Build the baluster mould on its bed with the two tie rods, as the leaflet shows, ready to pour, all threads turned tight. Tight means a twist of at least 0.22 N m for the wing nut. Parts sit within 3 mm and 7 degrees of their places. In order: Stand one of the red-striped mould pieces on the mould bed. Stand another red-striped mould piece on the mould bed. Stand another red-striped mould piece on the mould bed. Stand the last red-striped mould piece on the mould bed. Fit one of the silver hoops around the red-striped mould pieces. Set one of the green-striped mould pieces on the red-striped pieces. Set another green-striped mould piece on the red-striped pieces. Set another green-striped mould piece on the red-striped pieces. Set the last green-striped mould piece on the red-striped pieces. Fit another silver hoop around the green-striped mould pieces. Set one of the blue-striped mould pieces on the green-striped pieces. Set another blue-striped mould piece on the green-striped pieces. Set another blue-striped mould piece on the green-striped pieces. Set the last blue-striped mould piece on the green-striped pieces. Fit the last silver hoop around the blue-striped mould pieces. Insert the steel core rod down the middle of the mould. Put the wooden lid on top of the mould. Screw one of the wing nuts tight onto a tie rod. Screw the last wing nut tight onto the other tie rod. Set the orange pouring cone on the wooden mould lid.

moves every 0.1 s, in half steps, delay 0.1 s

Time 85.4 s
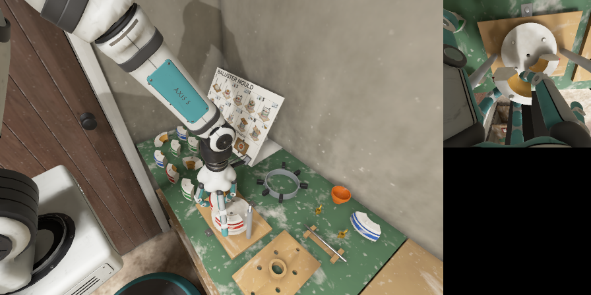C541 R488635346494600500458498409158t500381627i519494650m569595629r481527646l469490646e443489314

hold
R499500497502498501500
R501506498505496503500
R501516498
R499524497502498501500
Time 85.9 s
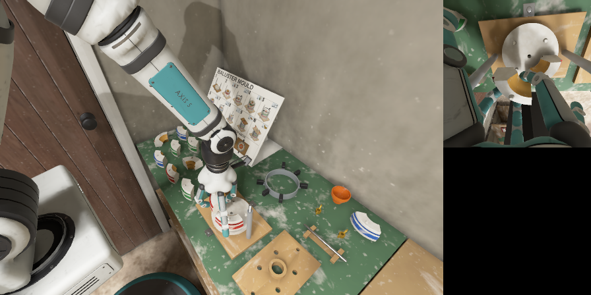C541 R488636346492600502459499409158t500381627i519494650m569595629r481527646l469490646e444489315

R499530497
R499534497
R499530497
R499526497
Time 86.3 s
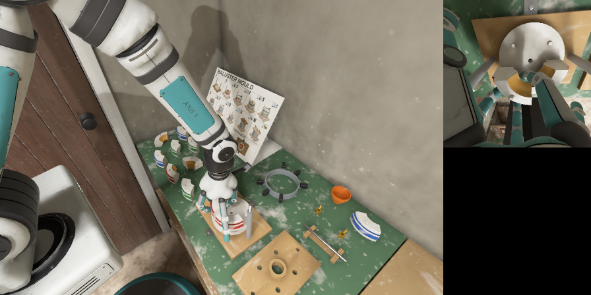C541 R488643346492600502460499408158t500381627i519494650m569595629r481527646l469490646e449492317

R501518498
R503512499
R504508498
R502506497
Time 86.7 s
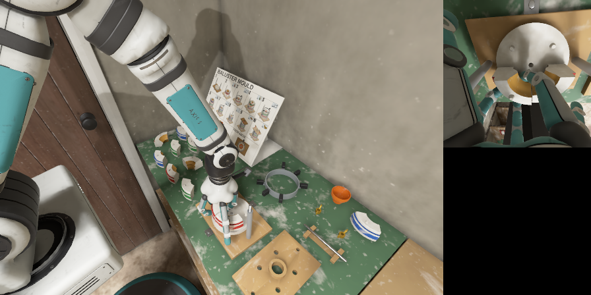C541 R489647346492600502460499408158t500381627i519494650m569595629r481527646l469490646e452495319

R501502498
hold
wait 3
Ri506498500r496505499l494498499
Ri505498500r497504499l495498499
